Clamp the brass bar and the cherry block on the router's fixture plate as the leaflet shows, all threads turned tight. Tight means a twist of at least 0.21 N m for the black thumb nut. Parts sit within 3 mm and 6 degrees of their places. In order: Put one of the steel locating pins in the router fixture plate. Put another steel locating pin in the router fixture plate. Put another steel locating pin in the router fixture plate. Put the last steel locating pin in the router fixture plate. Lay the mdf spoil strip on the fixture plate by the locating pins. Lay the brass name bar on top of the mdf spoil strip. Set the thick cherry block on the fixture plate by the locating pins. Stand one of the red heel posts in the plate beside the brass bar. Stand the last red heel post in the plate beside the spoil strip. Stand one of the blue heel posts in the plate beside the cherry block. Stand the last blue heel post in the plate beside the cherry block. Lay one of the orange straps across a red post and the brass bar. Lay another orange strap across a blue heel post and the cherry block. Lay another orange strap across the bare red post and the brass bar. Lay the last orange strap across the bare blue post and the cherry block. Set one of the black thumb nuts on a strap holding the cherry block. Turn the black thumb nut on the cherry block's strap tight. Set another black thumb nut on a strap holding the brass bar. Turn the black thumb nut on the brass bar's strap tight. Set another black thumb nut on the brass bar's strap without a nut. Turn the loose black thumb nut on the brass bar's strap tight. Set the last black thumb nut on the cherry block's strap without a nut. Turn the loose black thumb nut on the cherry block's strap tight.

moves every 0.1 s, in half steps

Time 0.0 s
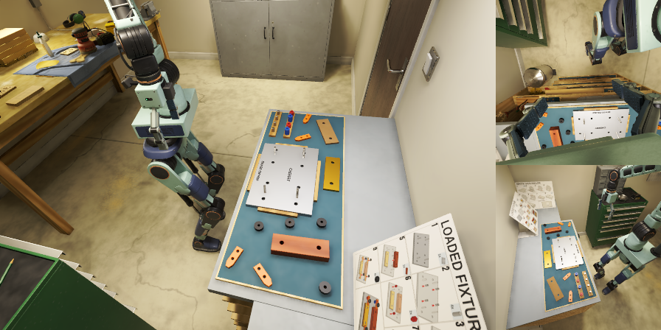C546 R428625413500600500504500600138e391527488

hold
B500499499
B501495497
B503490495
B504484492
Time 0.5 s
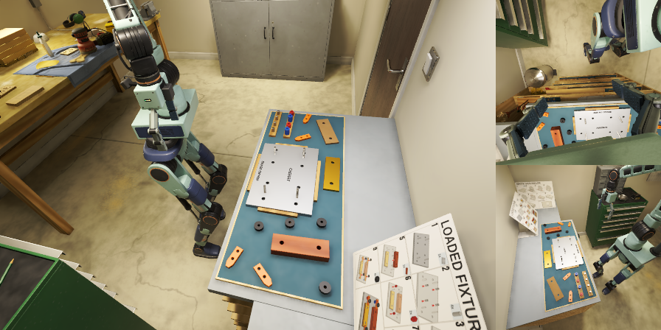C546 R427625411500600500504500600138e392527486

B505480489
B506476487
B507472486
B508468484
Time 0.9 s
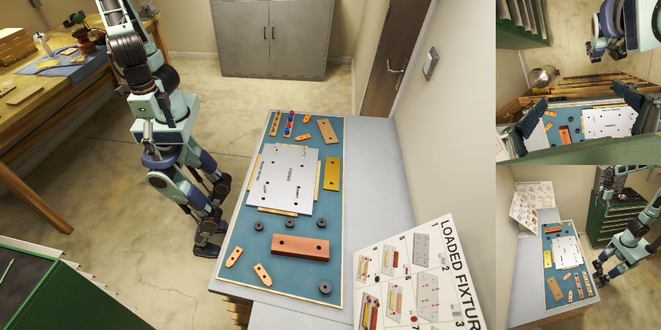C546 R426625400500600500508500600138e394527476

B508466482
B509465481
B509464481
B509464481
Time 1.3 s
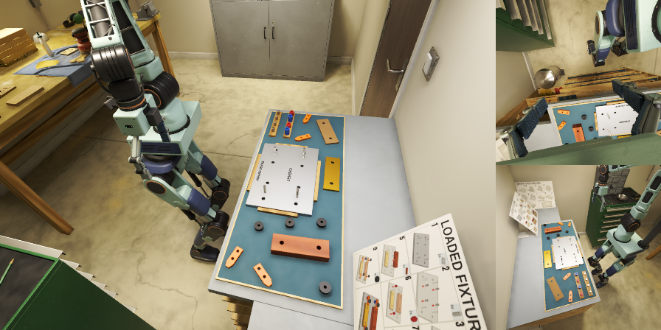C546 R424625383500600500514500599138e396527461

B509464481
B509465481
B508466482
B507468483
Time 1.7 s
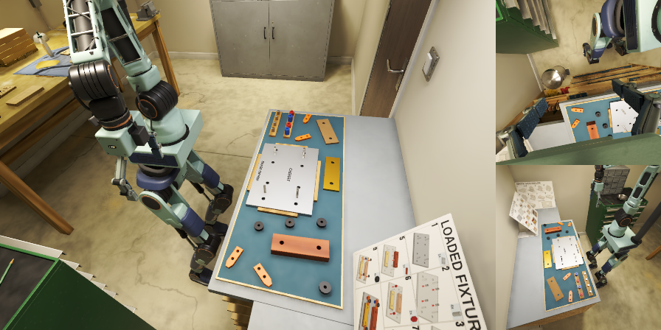C546 R421625366500600500520500598138e397527445

B507472485
B506476487
B505480490
B504484492
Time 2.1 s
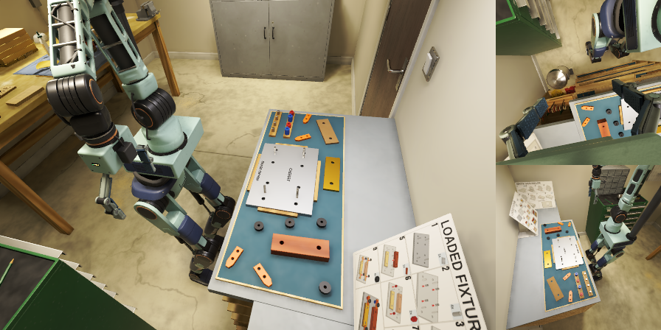C546 R418625354500600500523500597138e397527434

B503489494
B502494496
hold
hold
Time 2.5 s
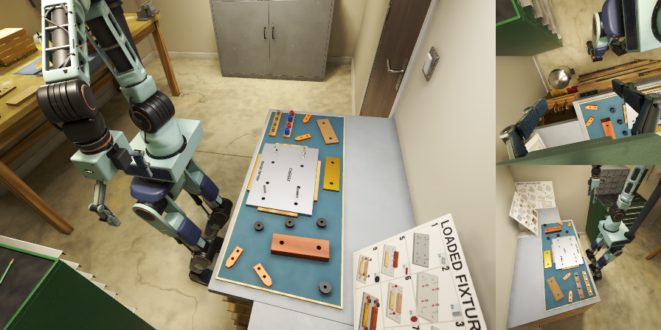C546 R417625350500600500525500597138e398527431

hold
hold
hold
R500500500500500500460
R500500500500500500460
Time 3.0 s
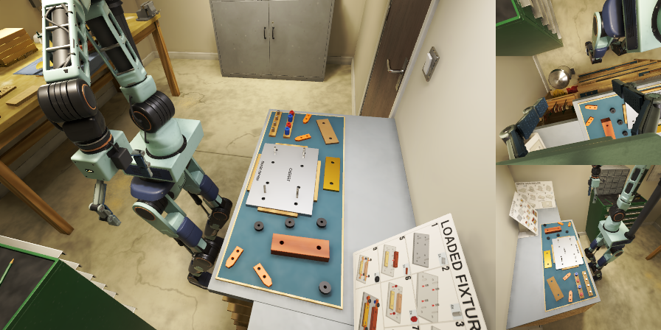C546 R417625350500600500525500597135e397527431

R500500500500500500460
R500500500500500500460
R500500500500500500460
R500500500500500500460
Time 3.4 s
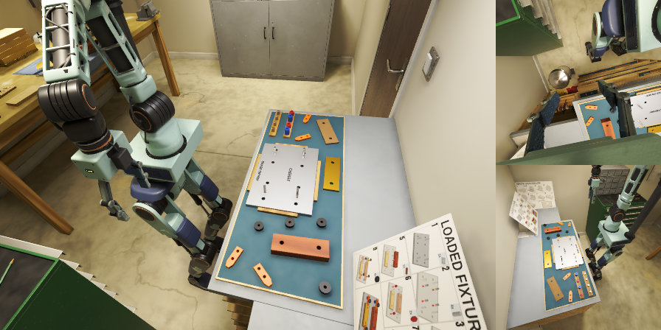C546 R417625350500600500525500597083e397527431

R500500500500500500460
R500500500500500500460
R500500500500500500466
hold
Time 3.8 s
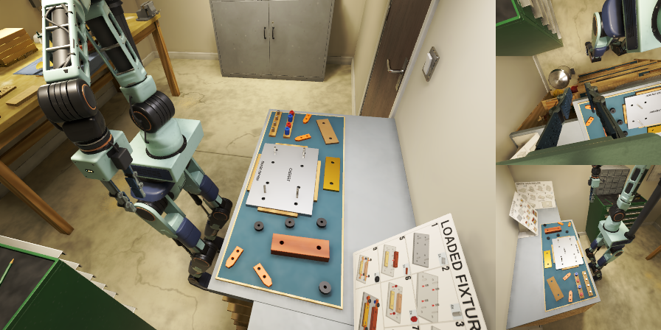C546 R417625350500600500525500597027e397527431

hold
R533506504500492500500
R570512508500484500500
R599518509500478500500
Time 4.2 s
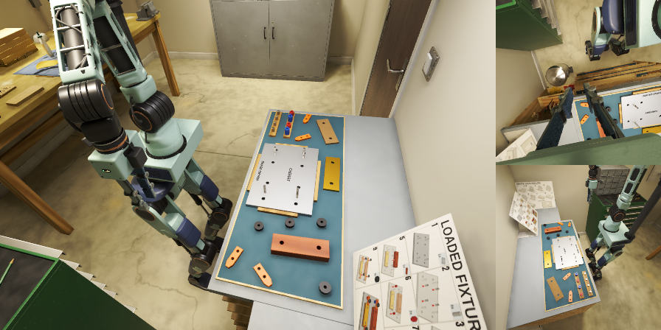C546 R427626351500600500517500599027e400527430

R616520514500474500500
R622524523500472500500
R619524532500470498500
R611524543500472498500
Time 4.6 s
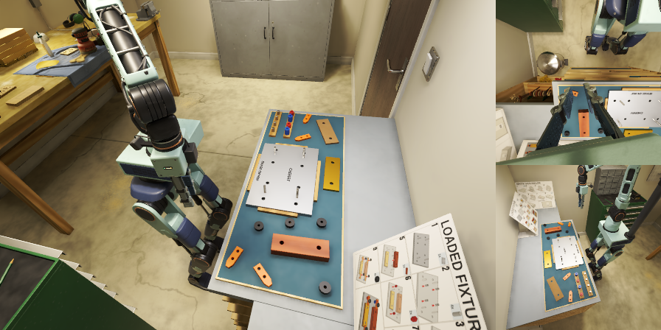C546 R453631357500600500495500600027e411526425

R607526556500472498500
R597526568500472498500
R589526580502472498500
R583528589502472498500
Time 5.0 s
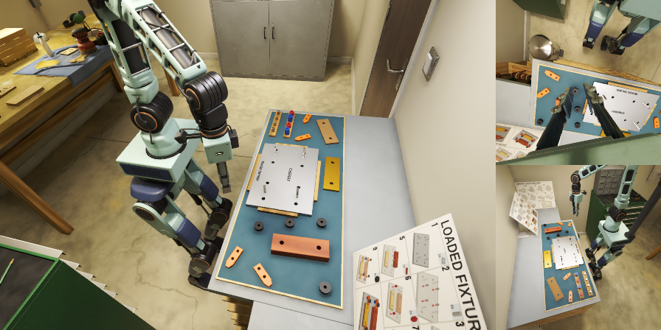C546 R474637372499600500474500597027e418526425

R576528594502472498500
R565526602502472498500
R558526608502470498500
R550526613500470498500
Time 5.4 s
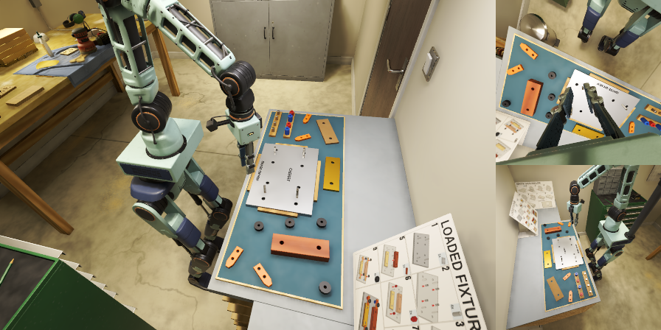C546 R489643395500600500454500589027e422526427

R542526612500472500500
R535526616502472500500
R531526618502472500500
R529524619502472500500
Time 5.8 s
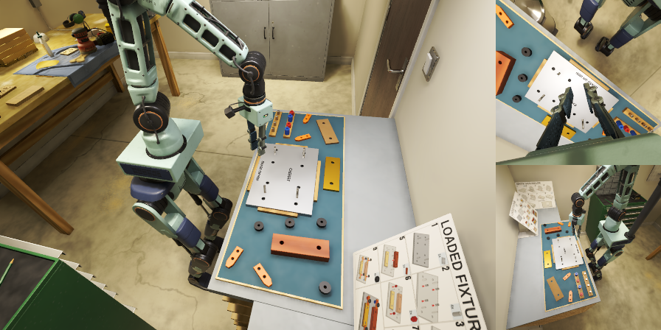C546 R496649420499600499436500577027e427527431

R527524619502472498500
R525524617504472497500
R525524619504472499500
R527524617502472500500
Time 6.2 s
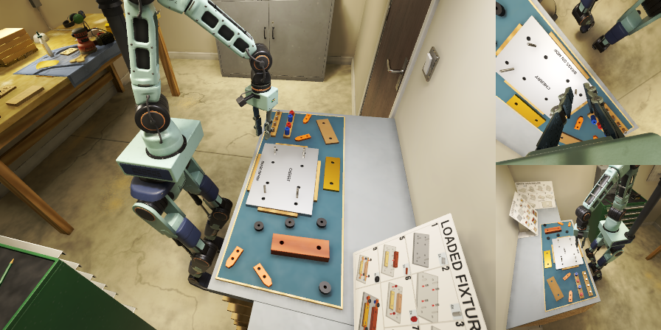C546 R502654446500600499421500561027e435529436

R528526621502472500500e546518545
R527524619502472500500
R527524619502472500500
R526524615502472500500
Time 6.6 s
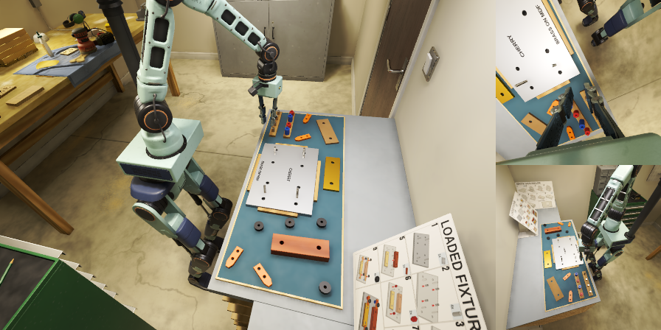C546 R508660472499600499410500543027e445533446

R527528617502472500500
R526538615502474498500
R524548601502478498500
R517558572502486500500
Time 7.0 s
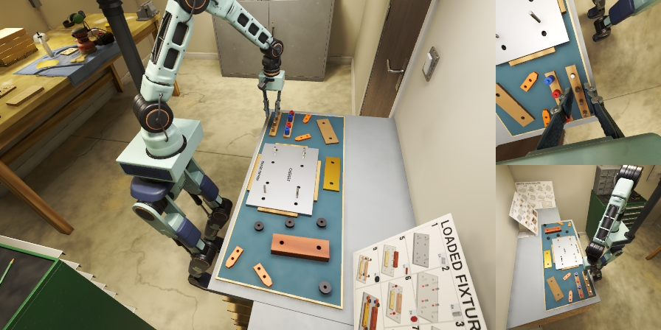C546 R514669496499600499403500526027e457542458

R509558539
R504536513
R502510502
R502500498502500498500
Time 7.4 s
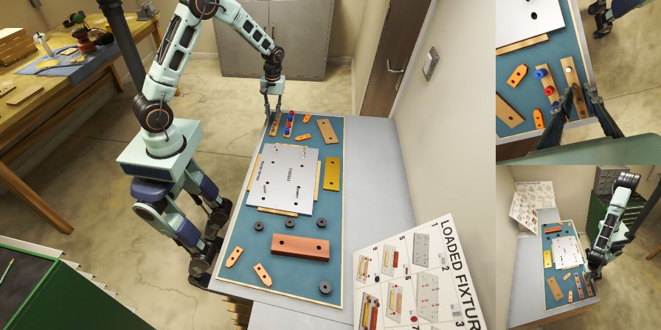C546 R515675499500600500403500525027e461547463

hold
hold
hold
hold
R509506494
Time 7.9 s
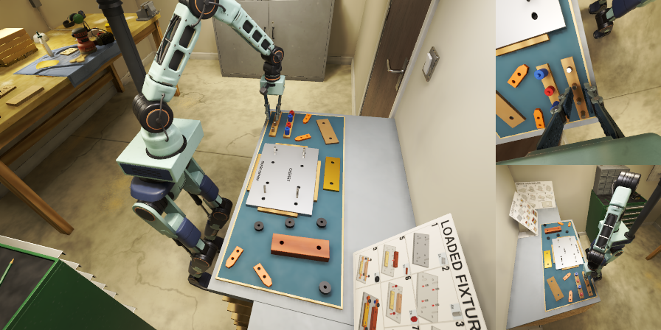C546 R515675499500600500403500525027e461547463

R517514491
R515522493
R504528497e508512513
R498524500
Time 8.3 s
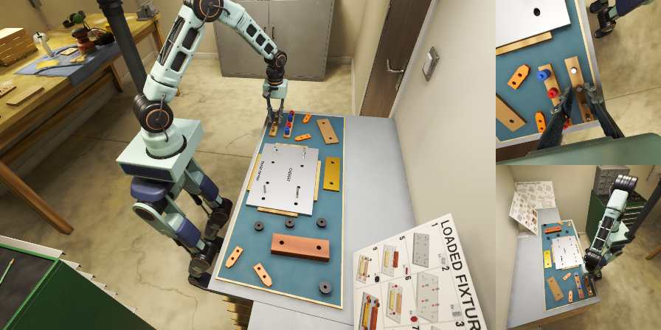C546 R517679498500600500403500525027e464549464

R498520500500500498472
hold
hold
hold
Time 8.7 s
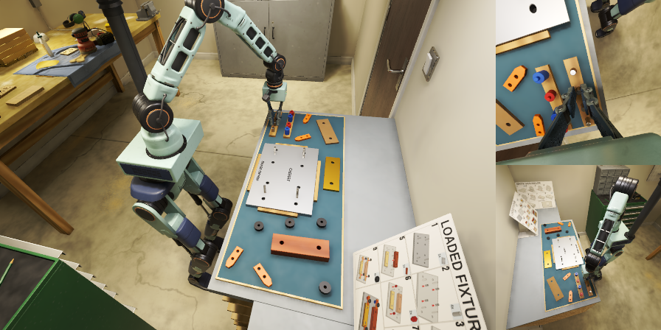C546 R517682498501600500403501525011e465550465

hold
hold
hold
hold
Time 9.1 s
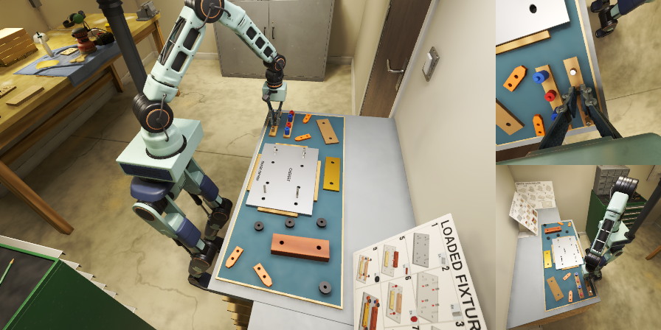C546 R517682498501600500403501525010e465550465

R500480500
R500456498
R496436476
R493432450
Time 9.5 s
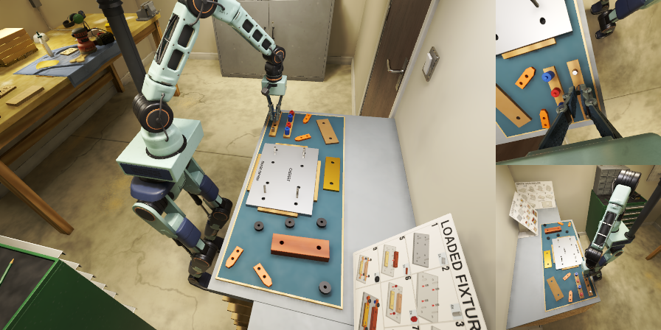C546 R517672494501600500403501525010e461546462

R489444417
R485468391
R485486379
R483496379
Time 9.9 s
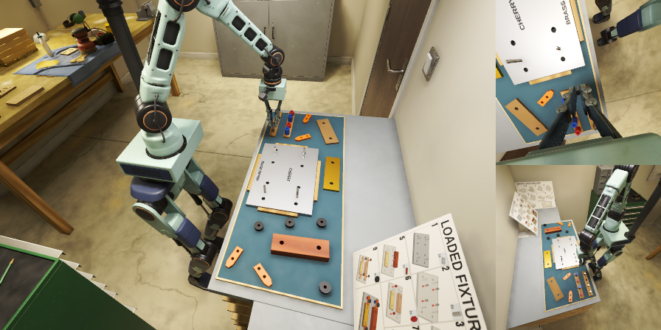C546 R513665471501600501403501525010e453537449

R482500377
R483500379
R484500375
R484500377
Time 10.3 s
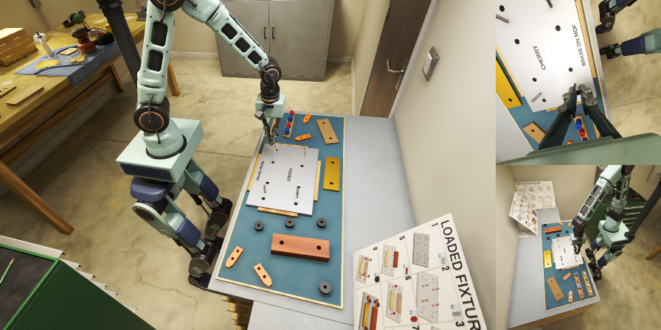C546 R509666443501600501403501525010e448533438

R482500377
R483504379e493496471
R483520381
R485536393
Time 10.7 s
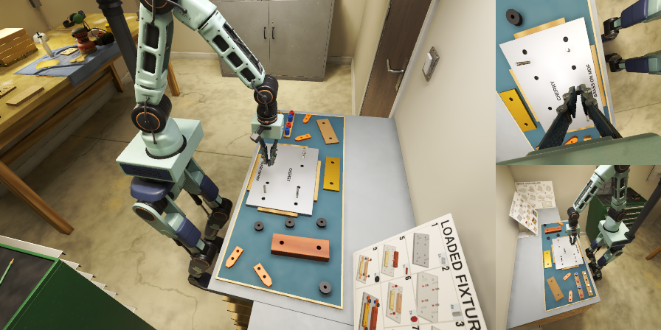C546 R505668417501600501403501525010e447533430

R488550423
R495552460
R498534486
R500512498
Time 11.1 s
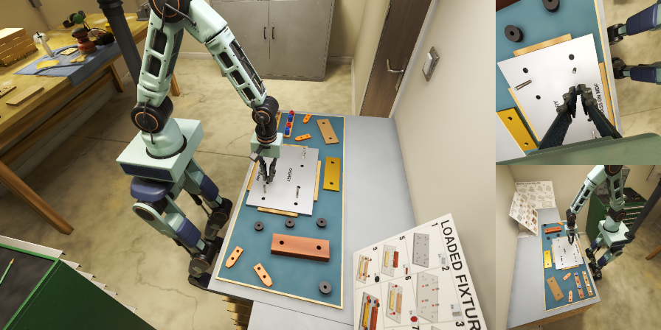C546 R504677409501600500403501525010e455536425

hold
hold
hold
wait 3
R496502501
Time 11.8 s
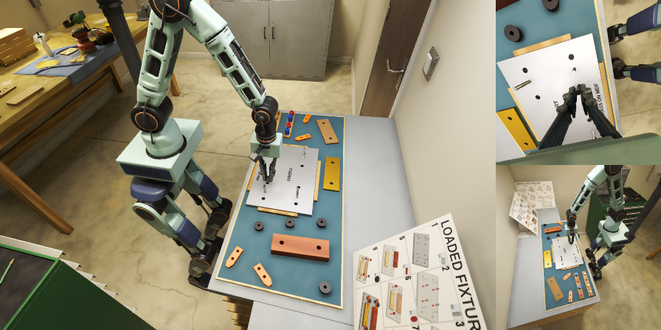C546 R504677409501600500403501525010e455536425

R496506501
R498510500
R498512500
R498512500
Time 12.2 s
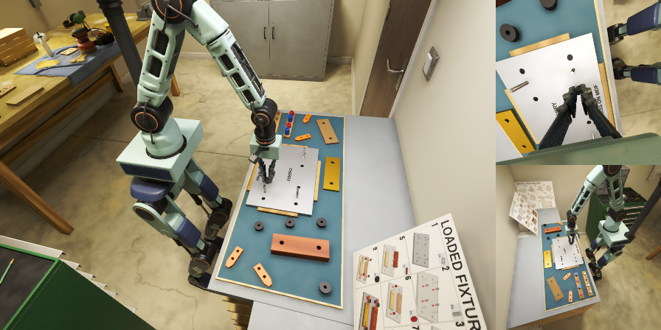C546 R503679409501600500403501525010e456537424

R500510500
R500512500
R500512500
hold
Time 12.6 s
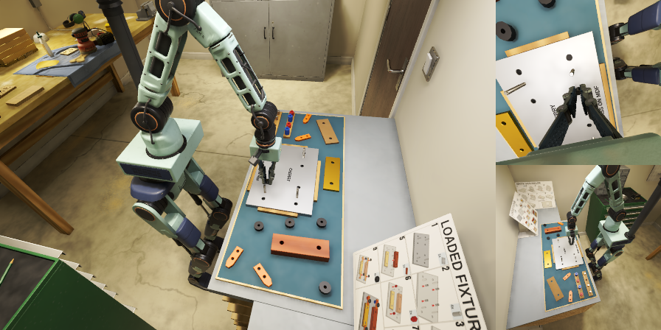C546 R503682410501600500403501525010e458538424

R500502500
hold
hold
R500500500500500500513
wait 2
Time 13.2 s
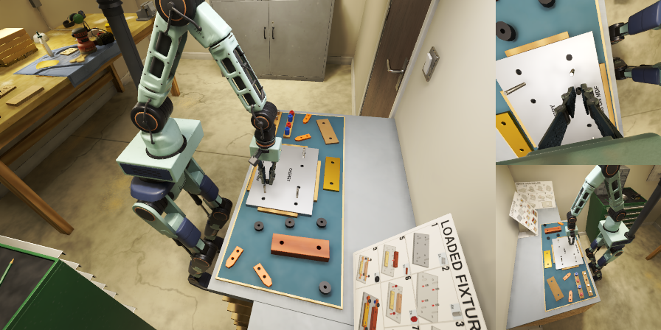C546 R503682410501600500403501525021e458538424

hold
hold
hold
R500484500
R501466506500500500504
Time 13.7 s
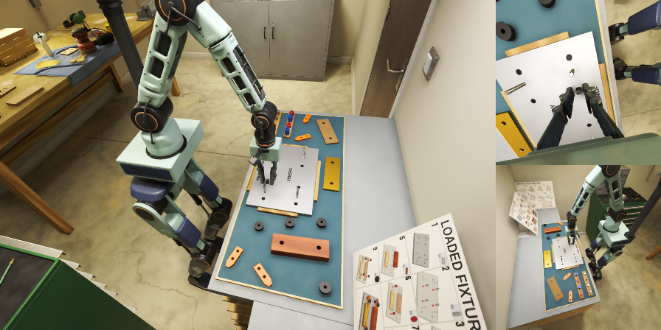C546 R503681410501600500403501525023e457538424

R505450530
R508448559
R514464589
R515484607
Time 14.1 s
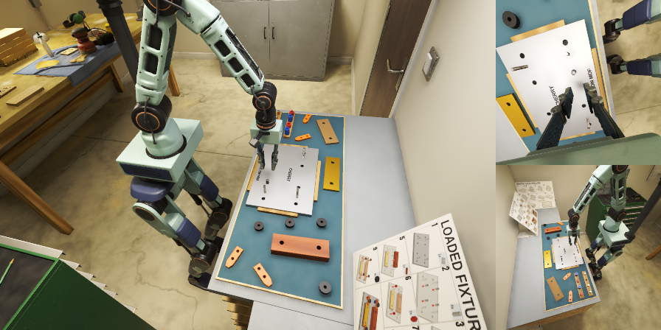C546 R505671422501600500403501525028e450534430

R516496615
R515500617
R515500617
R517500617
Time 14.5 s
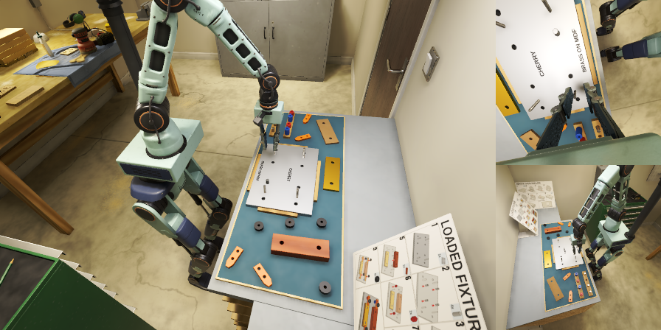C546 R509670447501600499403501525028e451535439

R514500615e515514550
R514502615e515518552
R517502617e517522552
R515506609
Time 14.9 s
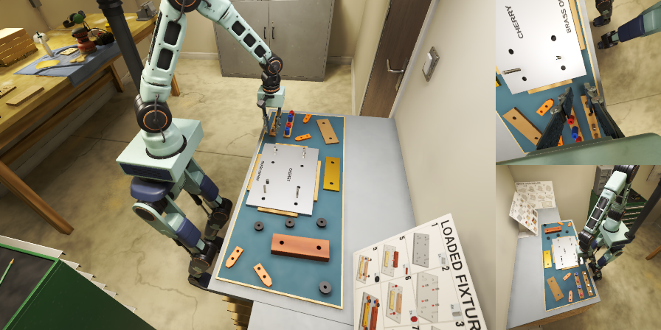C546 R512670472501600499403501525028e455539451

R512518589
R506528558
R505518526
R501506508
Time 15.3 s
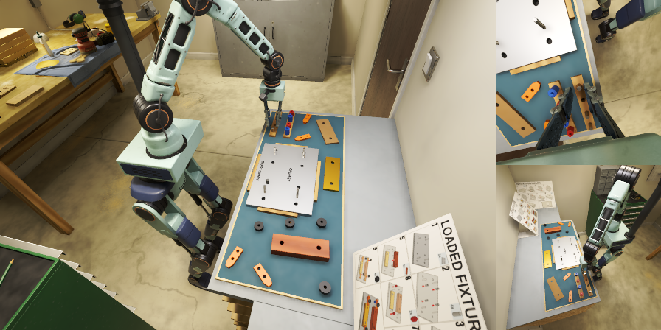C546 R514674486501600499403501525028e459543458

R500500500
hold
hold
hold
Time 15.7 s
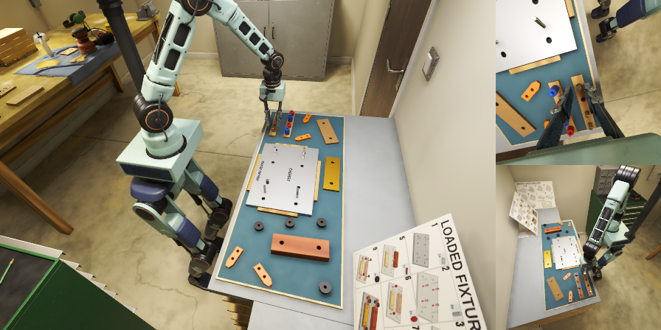C546 R514674486501600500403501525028e459543458

hold
R500514502
R501530504
R501536504
